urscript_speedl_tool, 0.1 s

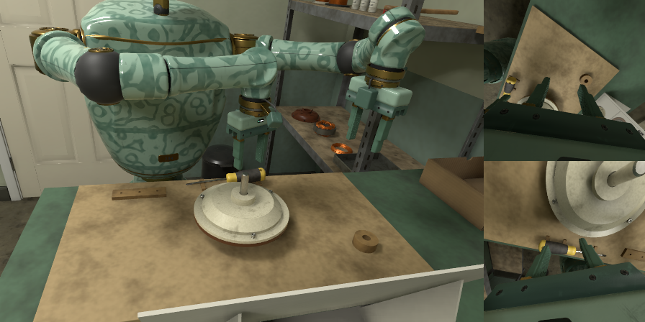R 50 364 666, 2 100 -1, -77 1 -64, 56. L 282 268 619, 0 100 1, 55 0 -84, 55. Base. Camera 471, 4 48 87, 100 -9 0

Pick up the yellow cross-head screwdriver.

speedl(in_tool([-0.074, -0.007, 0.025, -0.03, -0.02, -1.48]), a=5) # right
rq_move(125) # right
speedl(in_tool([0.000, 0.000, 0.000, 0.00, 0.00, 0.00]), a=5) # left
rq_move(128) # left
set_base([0.000, 0.000, 0.00])
